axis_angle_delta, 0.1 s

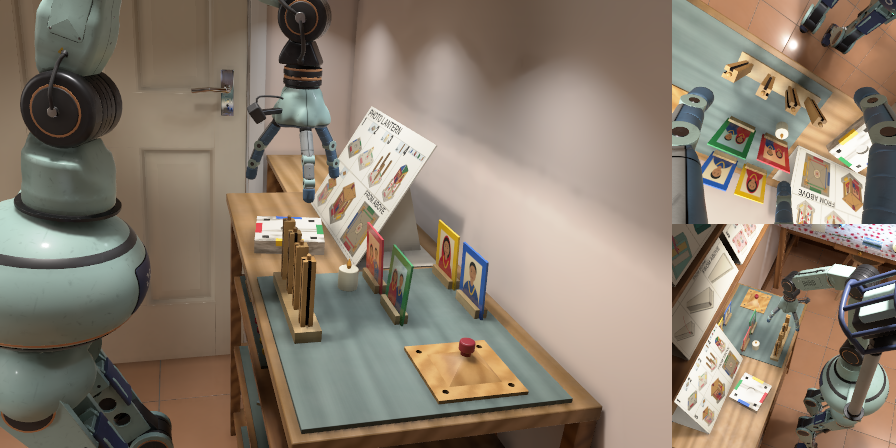R 327 -112 245, 0 0 -100, 0 100 0, 142, tips 0 -82 147, 71 41 147, -71 41 147. Base. Camera 128 -1054 533, 26 90 -35, 97 -25 6

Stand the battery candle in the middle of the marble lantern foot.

position: 0.2 0.2 -0.2; rotation: 0.00 0.00 -1.00 2.0; thumb: 0.0 0.2 0.0; index: -0.2 -0.1 0.0; middle: 0.2 -0.1 0.0
